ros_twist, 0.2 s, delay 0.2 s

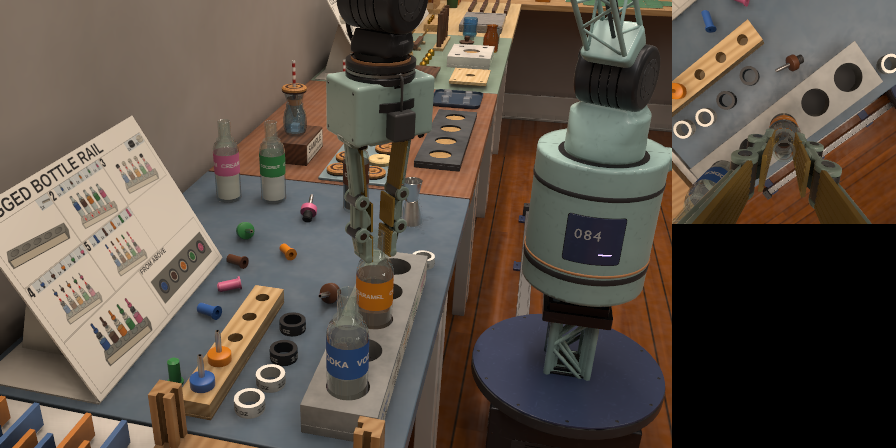R 786 -363 177, -1 0 -100, -70 71 0, 26. Base. Camera 1703 -175 665, -87 -23 -44, -26 97 0

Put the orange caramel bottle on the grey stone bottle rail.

twist: {linear: {x: 0.000, y: 0.000, z: 0.000}, angular: {x: 0.00, y: 0.00, z: 0.00}}
gripper: {position: 0.048}
cmd_vel: {linear: {x: 0.000, y: 0.000}, angular: {z: 0.00}}
